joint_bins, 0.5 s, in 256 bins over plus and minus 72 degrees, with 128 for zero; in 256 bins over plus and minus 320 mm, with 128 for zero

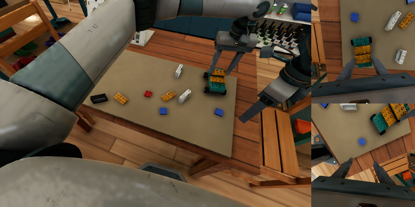R joints 113 53 -107 136 -80 81 29, 430 -240 114, 0 0 -100, 78 -63 0, 82. L joints 98 -5 -97 67 100 -86 -103, 635 -138 90, 0 0 -100, -11 99 0, 63. Torso joints 553. Base. Camera 123 17 515, 52 15 -84, 27 -96 0

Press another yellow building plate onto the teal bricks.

128 128 128 128 128 128 128 164 128 128 128 128 128 128 128 105 128 128 128 128
